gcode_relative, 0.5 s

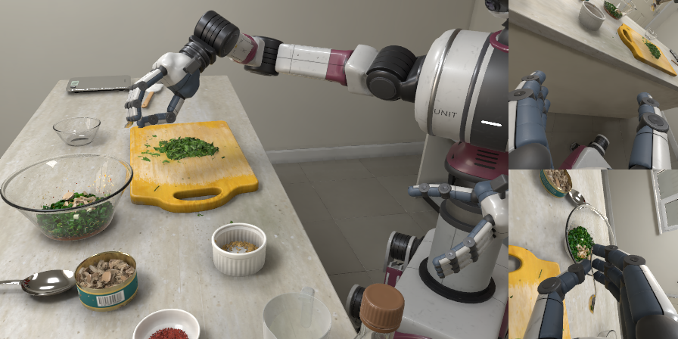R 623 -545 184, 82 -14 -55, 42 -49 76, 0, tips 0 -11 144, 23 7 147, 0 6 147, -23 6 147. L 455 -30 50, 40 -80 -45, -69 -58 43, 126, tips 0 76 145, 23 -74 147, 0 -74 147, -23 -74 147. Camera 1158 76 473, -74 -50 -45, -57 82 2

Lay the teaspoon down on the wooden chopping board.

T1 G91 G1 X-43.6 Y14.6 Z-42.5 A-9.7 B9.3 C14.6 S0.0
